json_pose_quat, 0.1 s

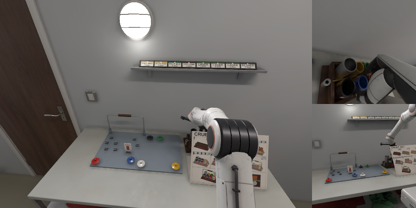R 766 -119 96, -10 -12 -99, 76 -65 0, 37, tips 21 27 176, 21 107 178, 9 63 100, -14 58 88, -30 56 79. Base. Camera 33 164 785, 87 7 -49, 8 -100 0
{"arm": {"position": [0.766, -0.119, 0.096], "rotation": [0.032, 0.906, 0.417, -0.069], "gripper": 0.037, "thumb": [0.021, 0.027, 0.176], "index": [0.021, 0.107, 0.178], "middle": [0.009, 0.063, 0.100], "ring": [-0.014, 0.058, 0.088], "little": [-0.030, 0.056, 0.079]}, "base": [0.000, 0.000, 0.000]}

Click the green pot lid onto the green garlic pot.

{"arm": {"position": [0.766, -0.119, 0.097], "middle": [0.009, 0.062, 0.105], "ring": [-0.014, 0.057, 0.091], "little": [-0.030, 0.056, 0.083]}}
